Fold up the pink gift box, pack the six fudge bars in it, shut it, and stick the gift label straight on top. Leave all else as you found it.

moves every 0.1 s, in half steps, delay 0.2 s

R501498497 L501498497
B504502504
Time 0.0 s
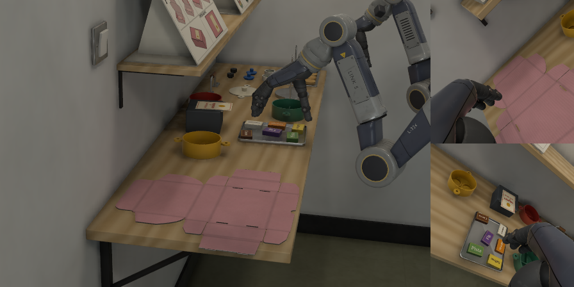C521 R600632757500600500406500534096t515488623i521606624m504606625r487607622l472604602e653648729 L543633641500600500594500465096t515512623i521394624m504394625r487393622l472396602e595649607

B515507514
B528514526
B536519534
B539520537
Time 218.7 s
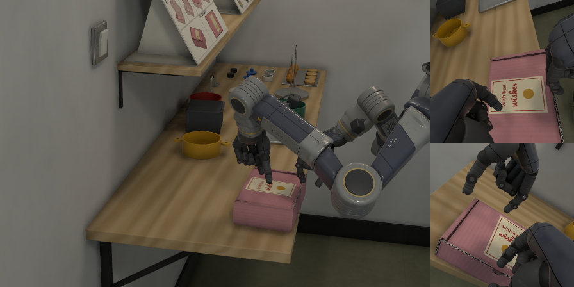C521 R565678645481598495405483527011t515528625i515565625m506543574r490540566l479539560e627677699 L533668631523597489519485403047t515496624i515411625m507457574r490460566l478461560e578650570

R513566510520504522500 L496478408512484519500e561516459
R492552512512502514500 L497482410510484520500
R479526511505500507500 L499482416510484518500
R478510509 L500484426508486514500
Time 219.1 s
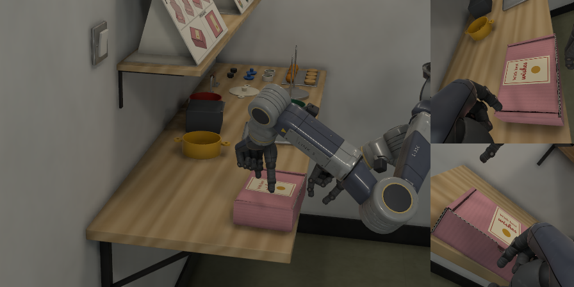C521 R567690647465593509410464525011t515528625i515565625m506543574r490540566l479539560e636682703 L532663611508600501532498405047t515496624i515411625m507457574r490460566l478461560e592653560

R482502508 L501486439507490512500
R482498508 L500490452505492511500
R479498507501500502500 L500492468503494507500
R477498507 L500496485502496504500
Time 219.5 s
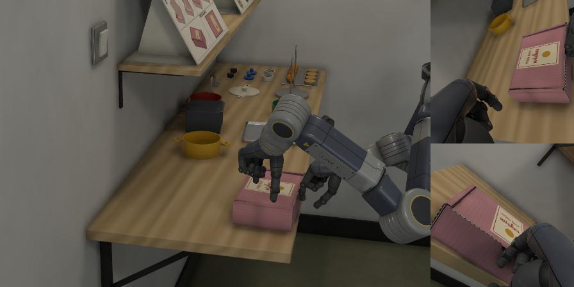C521 R563691648464593510410463525011t515528625i515565625m506543574r490540566l479539560e636682704 L531661598499600507539507408047t515496624i515411625m507457574r490460566l478461560e598655557

R476498510 L502498495
R476498510
R477500507i499501500
R477500507
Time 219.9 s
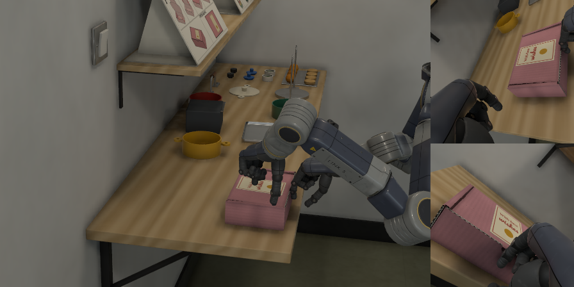C521 R558691650464593510411462525011t515528625i515565625m506543574r490540566l479539560e634681704 L530660595496600508541509409047t515496624i515411625m507457574r490460566l478461560e601656557

R479498507
R485498506
R491498504
R495498504
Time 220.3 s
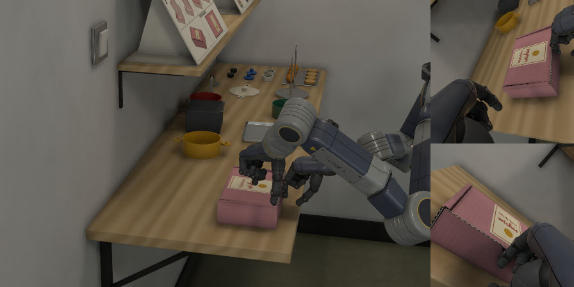C521 R552691651464593510411462525011t515528625i515565625m506543574r490540566l479539560e632680704 L531660595496600508541508409047t515496624i515411625m507457574r490460566l478461560e601656557

hold
R503500501
hold
Ri500502500
hold
R514494498t500493499i500510500
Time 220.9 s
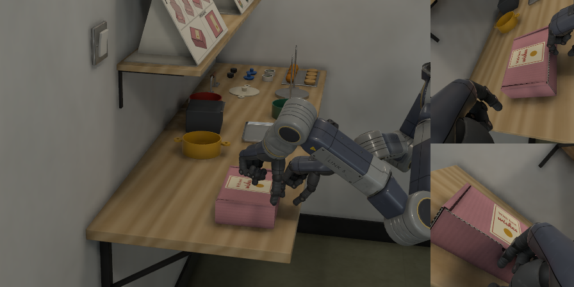C521 R551691651464593510411462525011t515528625i515565625m506543574r490540566l479539560e632680704 L531660595496600508541508409047t515496624i515411625m507457574r490460566l478461560e601656557

R535486496t500484500i500521500
R547468504t500478500i500523500
R544440518i500514500
R530424542500494496500
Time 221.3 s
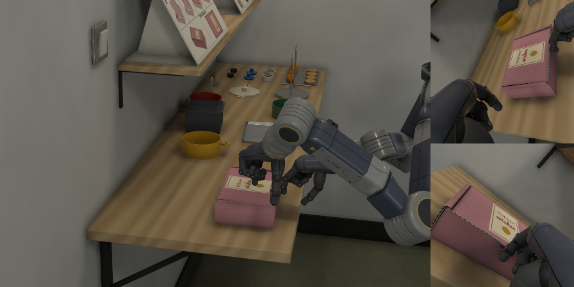C521 R557688651463593510411462524035t515514625i515584625m506543574r490540566l479539560e634681705 L530660595496600508541508409047t515496624i515411625m507457574r490460566l478461560e601656557

R513426568501484491500
R500436593500472489500
R493450607500462485500
R488456611502460484500
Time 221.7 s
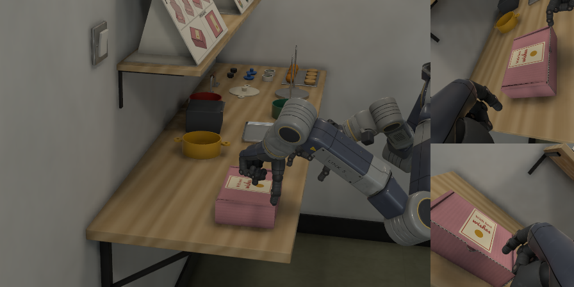C521 R561674662467594507407466517046t515505625i515589625m506543574r490540566l479539560e635682707 L531660595496600508541509409047t515496624i515411625m507457574r490460566l478461560e601656557

R484458613502458484500
R485462608502460484500e468480552
R487464599501462487500
R489470583499468487500
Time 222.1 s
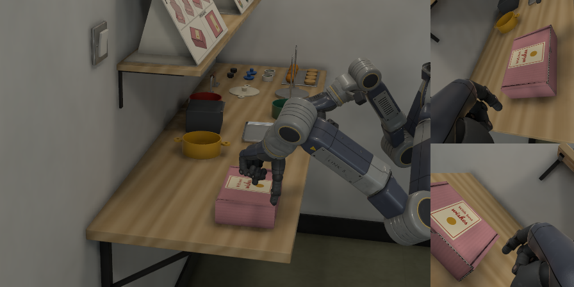C521 R558665686478597499403478488047t515505625i515589625m506543574r490540566l479539560e635682717 L531660595496600508541508409047t515496624i515411625m507457574r490460566l478461560e601656557

R494476563500476489500
R500484541500484494500
R501492519
R502498504
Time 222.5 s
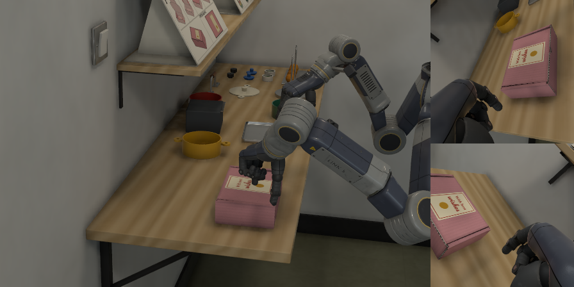C521 R556659702487599495407486467047t515505625i515589625m506543574r490540566l479539560e628676727 L530660595496600508541508409047t515496624i515411625m507457574r490460566l478461560e601656557

hold
hold
hold
hold
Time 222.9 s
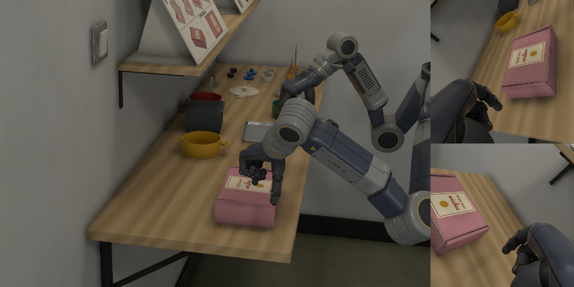C521 R556658703487599495407486465047t515505625i515589625m506543574r490540566l479539560e627675728 L531660595496600508541508409047t515496624i515411625m507457574r490460566l478461560e601656557

hold
hold
hold
hold
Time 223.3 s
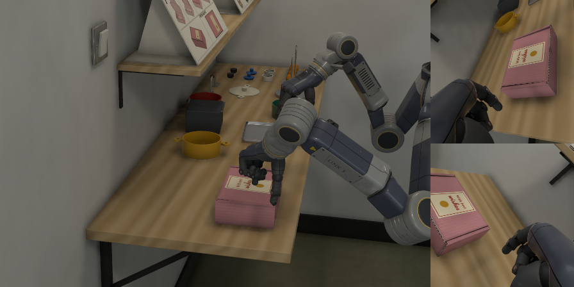C521 R556659703487599495407486466047t515505625i515589625m506543574r490540566l479539560e627675728 L531660595496600508541508409047t515496624i515411625m507457574r490460566l478461560e601656557

hold
hold
hold
hold
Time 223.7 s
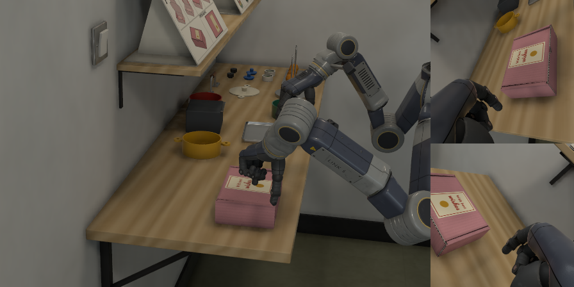C521 R556659703487599495407486466047t515505625i515589625m506543574r490540566l479539560e627675728 L531660595496600508541508409047t515496624i515411625m507457574r490460566l478461560e601656557

done
